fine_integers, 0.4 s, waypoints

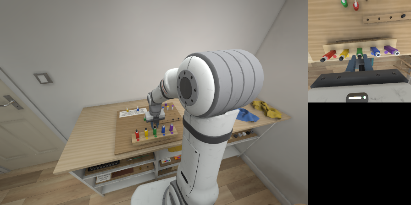R 433 40 144, 1 0 -100, 3 -100 0, 22. Base. Camera 8 133 679, 77 -16 -62, -20 -98 0
43261,4036,14445,31393,501,172,2238,0,0,0

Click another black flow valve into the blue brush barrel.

47965,-645,15480,31396,-778,131,2238,13,0,3
